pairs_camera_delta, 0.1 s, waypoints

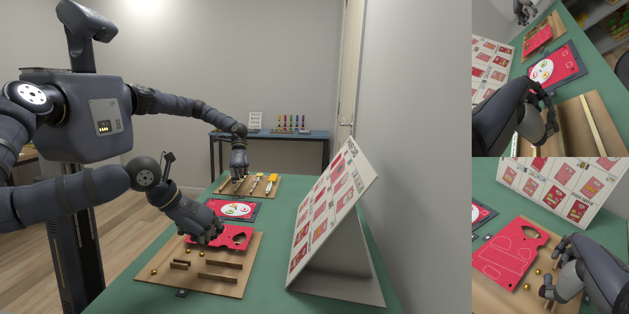R -88 196 672, -3 82 57, 99 10 -9, 17, tips 17 25 106, 17 70 107, 7 44 75, -10 40 66, -21 39 60. L -3 105 1108, 1 98 22, 6 -22 97, 2, tips 18 -34 106, 18 -59 107, 6 -44 63, -10 -41 57, -22 -41 51. Camera 412, -2 -97 -24

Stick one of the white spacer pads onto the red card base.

R: position x=+0 y=+0 z=+0 rotation rx=+0.0 ry=+0.6 rz=+0.0 grip=+1 thumb thumb_x=+0 thumb_y=+0 thumb_z=+0 index index_x=+0 index_y=-1 index_z=+1 middle middle_x=+0 middle_y=+0 middle_z=+0 ring ring_x=+0 ring_y=+0 ring_z=+0 little little_x=+0 little_y=+0 little_z=-1 | L: position x=-22 y=+3 z=-27 rotation rx=+0.1 ry=-20.0 rz=-5.1 grip=-2 thumb thumb_x=+1 thumb_y=-5 thumb_z=-3 index index_x=+1 index_y=+5 index_z=-2 middle middle_x=+0 middle_y=+0 middle_z=+0 ring ring_x=+0 ring_y=-2 ring_z=-1 little little_x=+0 little_y=+0 little_z=+0
